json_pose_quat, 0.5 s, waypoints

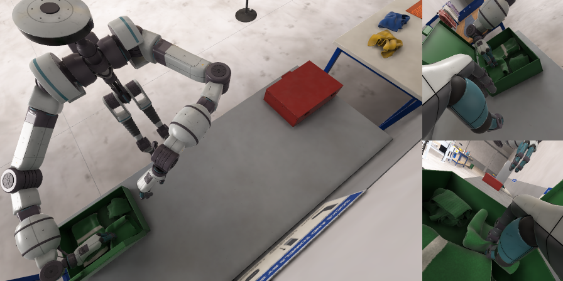R 684 -455 868, 1 42 -91, 1 91 42, 2, tips 20 40 153, 30 62 155, 9 63 155. L 667 -112 1060, 1 -3 -100, -6 100 -3, 48, tips 22 -23 153, 30 -92 155, 6 -92 154. Base. Camera 1030 34 1988, -38 20 -90, 59 80 -7
{"right": {"position": [0.684, -0.455, 0.868], "rotation": [0.004, 0.008, 0.977, 0.215], "gripper": 0.002, "thumb": [0.020, 0.040, 0.153], "index": [0.030, 0.062, 0.155], "middle": [0.009, 0.063, 0.155]}, "left": {"position": [0.667, -0.112, 1.060], "rotation": [0.004, -0.028, 1.000, -0.014], "gripper": 0.048, "thumb": [0.022, -0.023, 0.153], "index": [0.030, -0.092, 0.155], "middle": [0.006, -0.092, 0.154]}, "base": [0.000, 0.000, 0.000]}

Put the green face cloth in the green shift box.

{"right": {"position": [0.685, -0.450, 0.873], "gripper": 0.040, "thumb": [0.022, 0.029, 0.153], "index": [0.030, 0.089, 0.154], "middle": [0.006, 0.088, 0.155]}, "left": {"gripper": 0.049, "thumb": [0.021, -0.023, 0.153], "index": [0.030, -0.093, 0.155]}}
